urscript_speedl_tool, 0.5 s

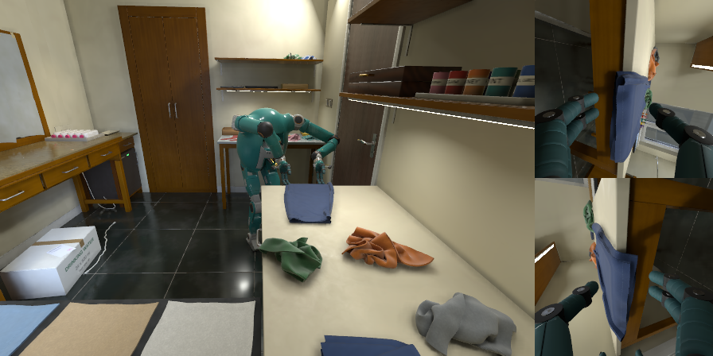R 138 534 1401, 22 34 -92, -10 94 32, 69, tips 0 -44 145, 12 42 147, -12 43 147. L 354 532 1417, 1 32 -95, 2 -95 -32, 69, tips 0 44 146, 12 -43 147, -12 -43 147. Base. Camera 1347, 0 36 93, 100 -1 0

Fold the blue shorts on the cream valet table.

speedl(in_tool([-0.013, 0.021, 0.016, 0.15, 0.00, 0.02]), a=5) # right
rq_move(115) # right
set_thumb([0.000, 0.000, 0.000]) # right
set_index([0.000, 0.000, 0.000]) # right
set_middle([0.000, 0.000, 0.000]) # right
speedl(in_tool([-0.013, -0.022, 0.020, -0.17, -0.03, 0.03]), a=5) # left
rq_move(114) # left
set_thumb([0.000, 0.000, 0.000]) # left
set_index([0.000, 0.000, 0.000]) # left
set_middle([0.000, 0.000, 0.000]) # left
set_base([0.000, 0.000, 0.000])
